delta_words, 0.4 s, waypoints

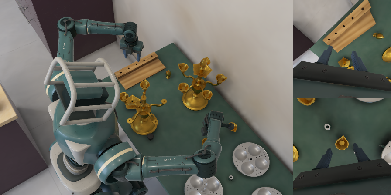R 295 1568 712, 0 100 -1, 21 -1 -98, 65. L -79 1467 1131, 1 100 0, 94 -1 -34, 59. Base. Camera 2403, 0 86 52, 100 0 0

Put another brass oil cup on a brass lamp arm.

R down 44 cw 1 close 6 L right 0 B500500500
